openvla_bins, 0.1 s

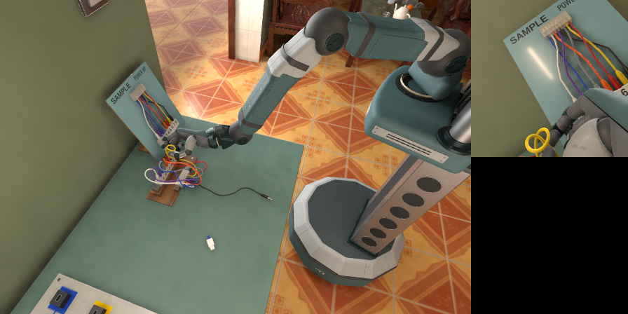R -208 -6 809, -69 68 -26, -71 -57 41, 0, tips 17 37 105, 19 54 107, 6 45 63. Base. Camera 704, 1 -62 -78

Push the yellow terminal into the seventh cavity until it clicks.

128 129 129 128 128 128 0 128 128 128 128 128 128 128 128 128 128 128 128
